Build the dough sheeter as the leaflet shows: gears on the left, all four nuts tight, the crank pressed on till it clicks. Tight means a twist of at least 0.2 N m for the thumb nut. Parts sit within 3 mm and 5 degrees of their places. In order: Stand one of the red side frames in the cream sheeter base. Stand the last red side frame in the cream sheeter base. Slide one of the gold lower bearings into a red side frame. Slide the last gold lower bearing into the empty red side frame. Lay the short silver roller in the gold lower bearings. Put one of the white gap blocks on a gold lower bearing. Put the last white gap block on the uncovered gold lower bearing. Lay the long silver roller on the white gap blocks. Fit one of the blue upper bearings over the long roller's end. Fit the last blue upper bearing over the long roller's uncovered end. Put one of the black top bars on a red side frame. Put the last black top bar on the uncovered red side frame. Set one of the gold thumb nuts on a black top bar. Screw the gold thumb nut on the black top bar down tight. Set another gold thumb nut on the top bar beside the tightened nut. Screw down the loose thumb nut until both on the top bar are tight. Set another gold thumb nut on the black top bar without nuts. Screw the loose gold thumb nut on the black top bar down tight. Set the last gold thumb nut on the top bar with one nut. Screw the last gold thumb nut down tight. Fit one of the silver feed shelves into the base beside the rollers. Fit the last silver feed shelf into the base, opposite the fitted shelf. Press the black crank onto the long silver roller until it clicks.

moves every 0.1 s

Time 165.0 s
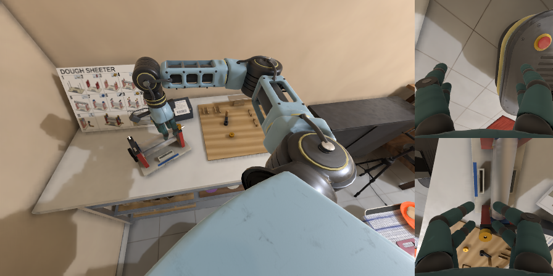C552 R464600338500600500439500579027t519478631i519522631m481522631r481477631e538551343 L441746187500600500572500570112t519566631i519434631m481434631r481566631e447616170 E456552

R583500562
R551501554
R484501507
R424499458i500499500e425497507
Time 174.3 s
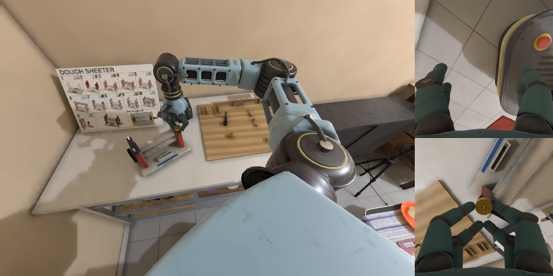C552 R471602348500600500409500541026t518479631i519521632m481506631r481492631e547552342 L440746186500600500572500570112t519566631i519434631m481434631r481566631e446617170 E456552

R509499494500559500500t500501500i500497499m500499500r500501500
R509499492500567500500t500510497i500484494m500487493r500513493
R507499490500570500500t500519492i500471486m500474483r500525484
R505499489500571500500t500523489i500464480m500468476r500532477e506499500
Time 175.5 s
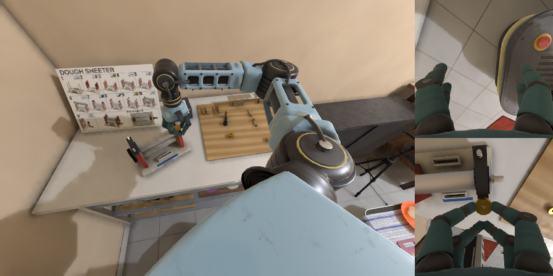C552 R472603339500600501589500546018t518483630i519517631m481504630r481495630e548553342 L440746186500600500572500570112t519566631i519434631m481434631r481566631e446617170 E456552

R490498496500572501500e489497501
R490498498500570500500e488498501
R491498500500564500500e489498501
R492499501500556500500
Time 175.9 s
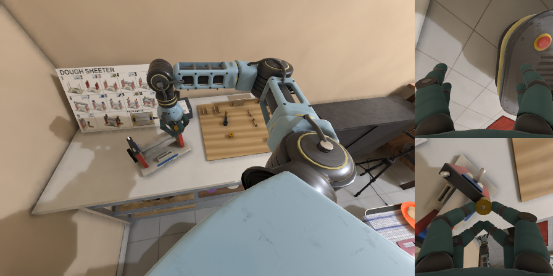C552 R468603339501600500597500474018t518483630i519517631m481504630r481495630e545552342 L440746186500600500572500570112t519566631i519434631m481434631r481566631e446617170 E456552

R493499502501550500500
R494499503501548500500
R495498504501547500500
R496498505500546500500
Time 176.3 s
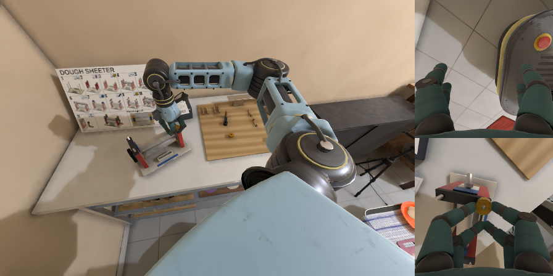C552 R466603340501600500571500429018t518483630i519517631m481504630r481495630e542552343 L440746186500600500572500570112t519566631i519434631m481434631r481566631e446617170 E456552

R496498505500546501500
R497499506500546500500
R498499506501546500500
R499499506501546500500
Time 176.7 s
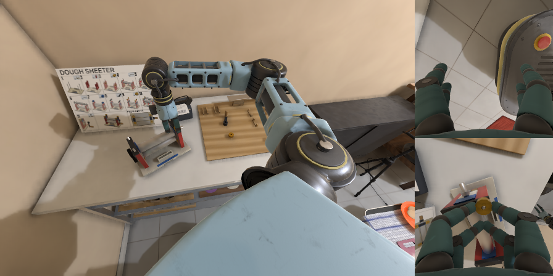C552 R465603342501600500529500404018t518483630i519517631m481504630r481495630e541552343 L440746186500600500572500570112t519566631i519434631m481434631r481566631e446617170 E456552

R500498507501546500500
R501498507500544500500e499498501
R501498505500532500500e500495499
R501498502500519500500e500496500
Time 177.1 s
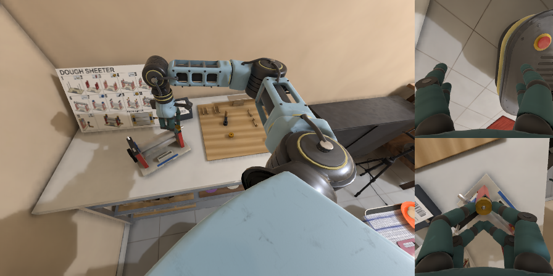C552 R465603344501600500486500401018t518483630i519517631m481504630r481495630e541552343 L440746186500600500572500570112t519566631i519434631m481434631r481566631e446617170 E456552

hold
hold
R501499499500500500500
hold
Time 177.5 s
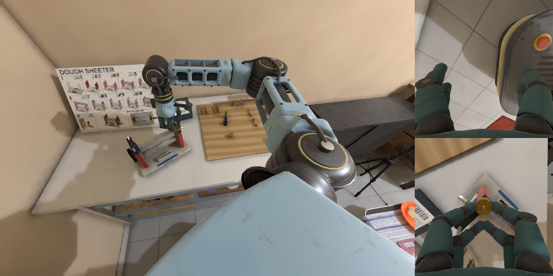C552 R465602344500600500482500402018t518483630i519517631m481504630r481495630e541552343 L440746186500600500572500570112t519566631i519434631m481434631r481566631e446617170 E456552

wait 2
Ri499465479
hold
R501499500500505500500i499465479
R501499501500512500500i499465480
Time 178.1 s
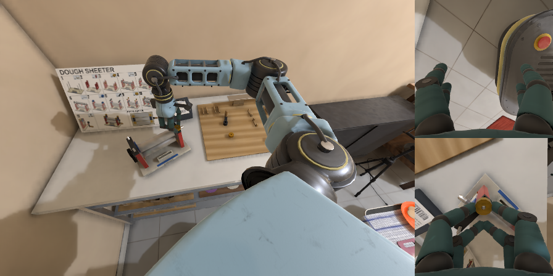C552 R465603344501600500481500402018t518483630i519517631m481504630r481495630e541552343 L440746186500600500572500570112t519566631i519434631m481434631r481566631e446617170 E456552

R501499501500514500500i499465479
R501499501i499465479
Ri499465479
Ri499465479
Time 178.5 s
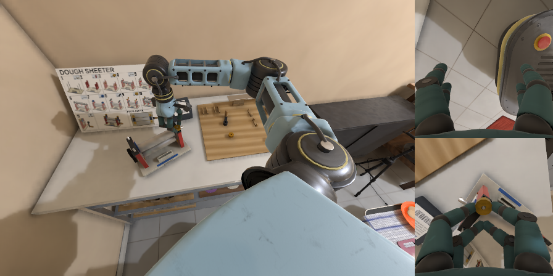C552 R465603345500600499471500404018t518483630i519517631m481504630r481495630e541552343 L440746186500600500572500570112t519566631i519434631m481434631r481566631e446617170 E456552

Ri498465480
Ri498465480
Ri498465479
R501499500500505500500i498465479
R501499501500510500500i498465479
R501499501500511500500i498465479
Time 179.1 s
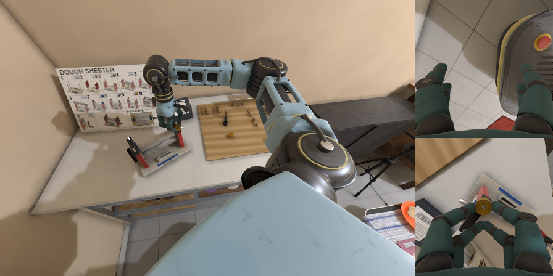C552 R465603345500600499466499406018t518483630i519517631m481504630r481495630e541552343 L440746186500600500572500570112t519566631i519434631m481434631r481566631e446617170 E456552

R501499501500509500500i498465479
R501499500i498465479
Ri498465479
Ri498465479
Ri498465479
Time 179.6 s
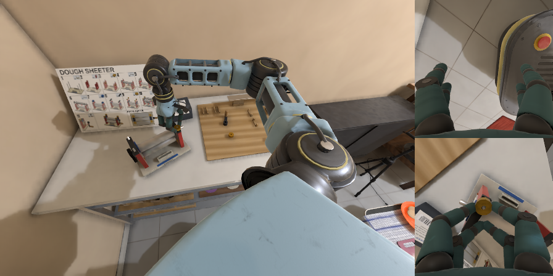C552 R465603345500600499461499408018t518483630i519517631m481504630r481495630e541552343 L440746186500600500572500570112t519566631i519434631m481434631r481566631e446617170 E456552

Ri498465479
R501499500501504500500i498465479
R501499501501509500500i497465479
R501499501500511500500i497465479
Ri497465479
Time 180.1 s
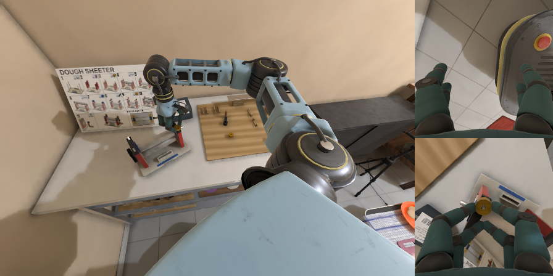C552 R465603346500600500455500411018t517483630i519517631m481504630r481495630e541552343 L440746186500600500572500570112t519566631i519434631m481434631r481566631e446617170 E456552

R501499500500505500500t502521491i497465479
Ri497465479
Ri497465479
Ri497465479
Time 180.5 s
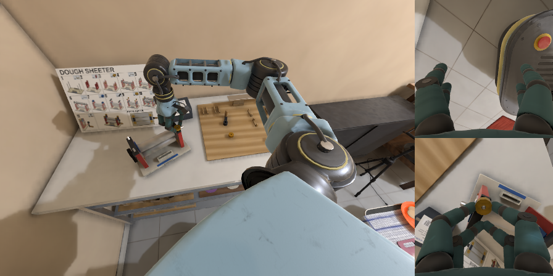C552 R465603346500600500452500412018t518482630i519517631m481504630r481495630e541552343 L440746186500600500572500570112t519566631i519434631m481434631r481566631e446617170 E456552

Ri497465479
R501499500500504500500i497465479
R502499501500510500500i497465479
R502499501500511500500i497465479
R502499501500509500500i497465479
